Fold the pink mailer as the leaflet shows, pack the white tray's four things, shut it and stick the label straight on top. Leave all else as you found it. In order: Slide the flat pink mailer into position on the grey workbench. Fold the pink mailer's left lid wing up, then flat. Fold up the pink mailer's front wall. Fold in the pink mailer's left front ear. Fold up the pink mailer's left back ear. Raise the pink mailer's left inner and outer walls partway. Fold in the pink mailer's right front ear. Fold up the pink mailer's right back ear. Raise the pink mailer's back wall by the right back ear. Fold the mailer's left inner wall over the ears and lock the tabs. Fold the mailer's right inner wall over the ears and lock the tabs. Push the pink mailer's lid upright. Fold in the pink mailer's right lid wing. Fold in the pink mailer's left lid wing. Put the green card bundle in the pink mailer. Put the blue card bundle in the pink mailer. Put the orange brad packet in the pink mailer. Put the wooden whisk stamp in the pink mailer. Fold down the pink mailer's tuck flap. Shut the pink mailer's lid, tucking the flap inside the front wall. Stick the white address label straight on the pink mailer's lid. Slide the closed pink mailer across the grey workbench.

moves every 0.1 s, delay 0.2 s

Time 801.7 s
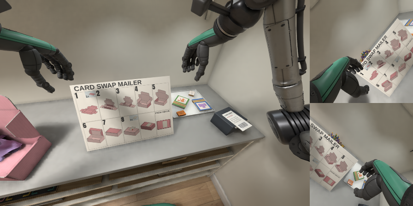C541 R531539335499600500469500595049t515515624i521580626m504579625r488580622l472582609e592553292 L432539317499600500490500401051t515486624i521420625m504419625r487419622l472417609e378543249 E494533

B508477504
B506483503
B503490501
hold
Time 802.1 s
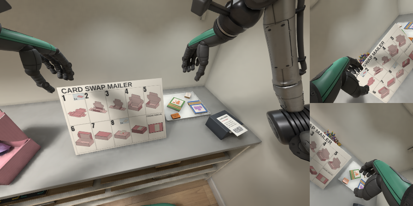C541 R531539335499600500469500595049t515515624i521580626m504579625r488580622l472582609e592553292 L432539317499600500490500401051t515486624i521420625m504419625r487419622l472417609e378543249 E494533

hold
hold
hold
hold
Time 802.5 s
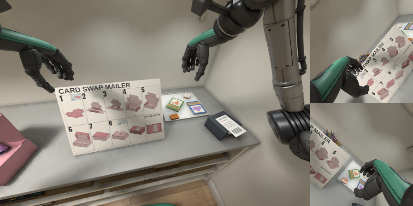C541 R531539335500600500469499595049t515515624i521580626m504579625r488580622l472582609e593553292 L432539317500600500490500401051t515486624i521420625m504419625r487419622l472417609e379543249 E494533

R506507507500497500500t500497500i500502499m500503500r500502500l500503500e510500493
R511514513500492500500t500491500i500508499m500508500r500508500l500508500e521499486
R517521520500488500500t501486500i500513500m500513500r500513500l501509499e529498479
R521526526500486500500t501483500i500516500m500516500r500516499l501510497e526502478
